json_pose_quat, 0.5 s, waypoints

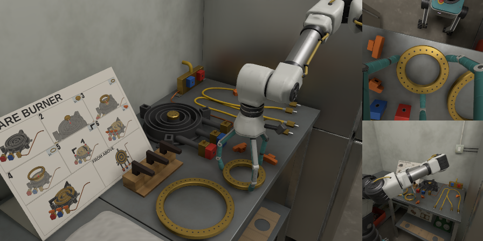R 453 -104 841, -1 0 -100, 30 95 0, 117, tips 0 -65 199, 56 33 200, -56 33 199. Base. Camera 175 614 1489, 48 -69 -53, -82 -57 0
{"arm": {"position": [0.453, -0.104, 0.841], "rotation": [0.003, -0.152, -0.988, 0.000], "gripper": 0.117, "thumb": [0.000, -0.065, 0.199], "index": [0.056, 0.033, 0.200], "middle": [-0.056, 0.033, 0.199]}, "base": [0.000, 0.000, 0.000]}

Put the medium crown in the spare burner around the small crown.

{"arm": {"position": [0.538, -0.127, 0.913], "rotation": [0.002, -0.152, -0.988, 0.000], "gripper": 0.102, "thumb": [0.000, -0.037, 0.198], "index": [0.018, 0.010, 0.195], "middle": [-0.017, 0.010, 0.195]}}
